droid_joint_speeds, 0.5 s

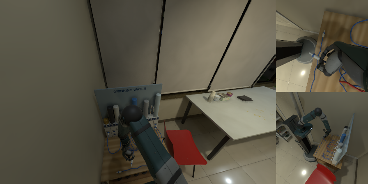R joints -25 54 108 40 -36, 357 133 926, -51 -64 -57, 14 59 -79, 0, tips 19 40 106, 20 55 108, 6 45 63. Torso joints 802. Camera 28 157 1775, 83 -16 -54, -19 -98 0

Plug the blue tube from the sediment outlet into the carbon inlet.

[-0.16, -0.07, -0.04, -0.33, 1.75, 1.00, 0.001, -0.002, 0.000, -0.001, 0.000, 0.000, 0.000, 0.000, 0.002, 0.000]
